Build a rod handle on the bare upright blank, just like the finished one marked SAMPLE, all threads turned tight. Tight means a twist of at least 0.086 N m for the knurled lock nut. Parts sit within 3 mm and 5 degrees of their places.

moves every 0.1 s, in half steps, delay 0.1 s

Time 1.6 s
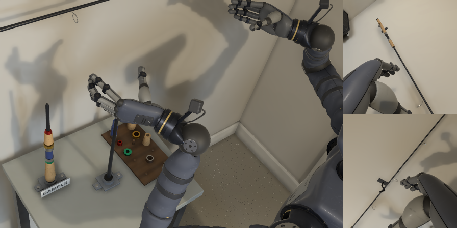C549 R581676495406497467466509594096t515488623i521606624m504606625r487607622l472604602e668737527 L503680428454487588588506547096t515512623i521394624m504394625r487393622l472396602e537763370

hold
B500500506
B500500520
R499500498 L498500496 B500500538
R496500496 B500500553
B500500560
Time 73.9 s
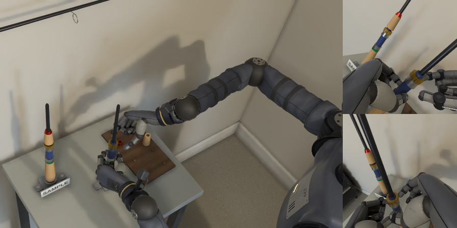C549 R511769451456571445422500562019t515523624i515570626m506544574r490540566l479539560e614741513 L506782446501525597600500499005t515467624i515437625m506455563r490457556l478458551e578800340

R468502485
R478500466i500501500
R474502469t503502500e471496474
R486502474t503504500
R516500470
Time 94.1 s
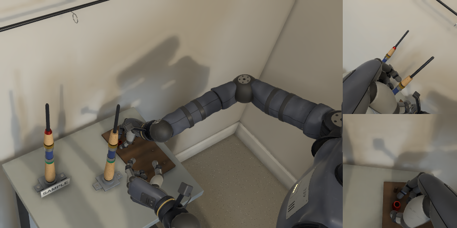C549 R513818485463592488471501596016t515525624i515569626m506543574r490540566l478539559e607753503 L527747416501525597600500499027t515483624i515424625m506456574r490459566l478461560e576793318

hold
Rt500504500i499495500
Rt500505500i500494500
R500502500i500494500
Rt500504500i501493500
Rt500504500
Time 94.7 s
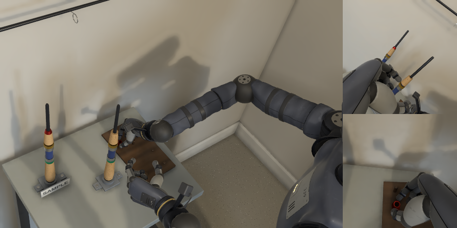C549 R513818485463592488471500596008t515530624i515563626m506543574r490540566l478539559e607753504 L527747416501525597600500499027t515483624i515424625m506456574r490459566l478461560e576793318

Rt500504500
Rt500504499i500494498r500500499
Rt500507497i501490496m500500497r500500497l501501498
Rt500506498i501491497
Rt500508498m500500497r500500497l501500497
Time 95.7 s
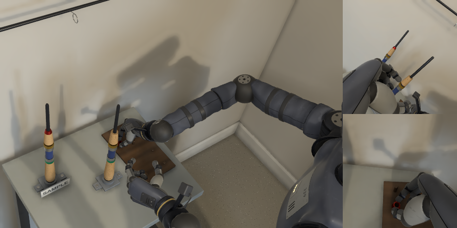C549 R513818485463592488470501596004t515532624i516559626m506544568r490540560l479540554e607753504 L527747416501525597600500499027t515483624i515424625m506456574r490459566l478461560e576793318

R500484500
R500482502
R500488502
hold
R500498498
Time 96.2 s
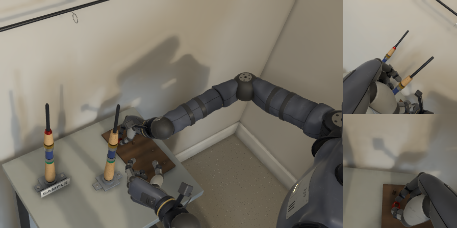C549 R513815485463592488471501596004t515532624i516559626m506544568r490541560l479541554e608751504 L527747416501525597600500499027t515483624i515424625m506456574r490459566l478461560e576793318

hold
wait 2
R500478500
R500454498e500472508
R499432494500494500500e501458514
R499420486500488500500
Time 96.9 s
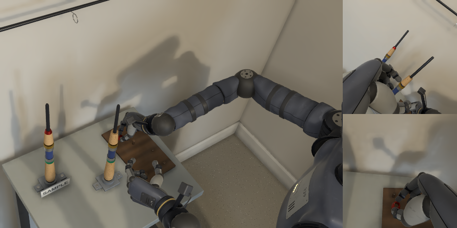C549 R513808485463592488470501595004t515532624i516559626m506544568r490541560l479541554e608749505 L527747416501525597600500499027t515483624i515424625m506456574r490459566l478461560e576793318

R498408482500484500500
R498398480500482498500
R499394478500482498500e505444511
R499394476500480500500e504442507 Le499494494
R497394476500480500500e503446503
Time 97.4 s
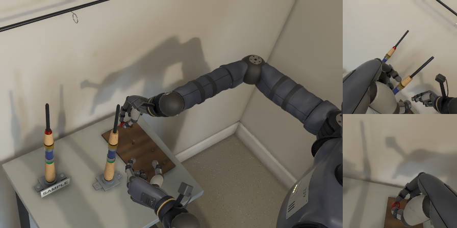C549 R513781479465592482455501590004t515532624i516559626m506544568r490541560l479541554e609736509 L527747416501525597600500499027t515483624i515424625m506456574r490459566l478461560e576793318

R497394476500480500500
R497394476500482500500
R496396474500482500500
R495396470500482500500t502504499i500496499e495450487
R496398464500482500500e492448481
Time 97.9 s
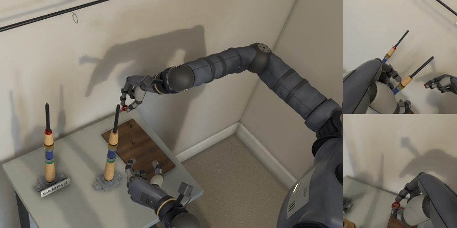C549 R512753472469592476440500580004t515532624i516559626m506544568r490541560l479541554e609723509 L527747416501525597600500499027t515483624i515424625m506456574r490459566l478461560e576792317

R494400456500482500500e488454476
R493406450500480500500e485452469
R494414446500480500500
R493424442498480500500
R494442446498484500500
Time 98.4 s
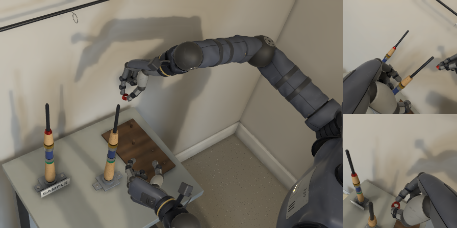C549 R511727459474592471427500568004t516532624i516559626m506544568r490541560l479541554e605710501 L527747416501525597600500499027t515483624i515424625m506456574r490459566l478461560e575793317

R497462458500488500500
R499482478
R499494494
Rt499504499
hold
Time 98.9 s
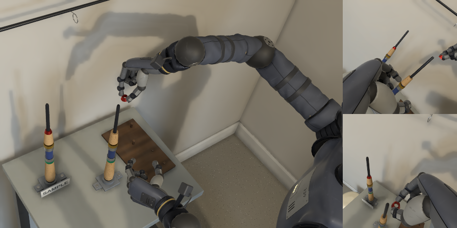C549 R510720451476592469422501562004t516532624i516559626m506544568r490541560l479541554e602705495 L527747416501525597600500499027t515483624i515424625m506456574r490459566l478461560e575792317

R500500498
R494500491
R487498487
R484498485
R487500487
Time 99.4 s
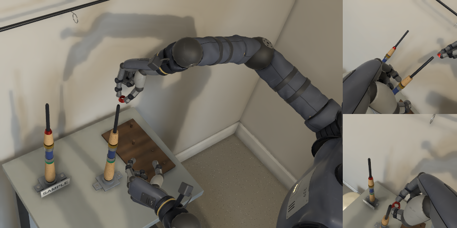C549 R507720449476592469422501562004t515532624i516559626m506544568r490541560l479541554e600705492 L527747416501525597600500499027t515483624i515424625m506456574r490459566l478461560e575792317

R492506492
R497510497
R500512500
R500514500
R500520500
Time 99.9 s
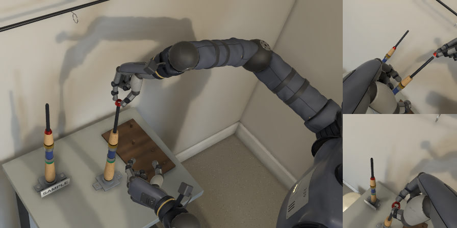C549 R506722448476592469422501563004t515532624i516559626m506544568r490541560l479541554e599706492 L527747416501525597600500499027t515483624i515424625m506456574r490459566l478461560e575792317

R500524500
R500536500
R500550500e504522516
R500568502e504530520
R500580502e502538518
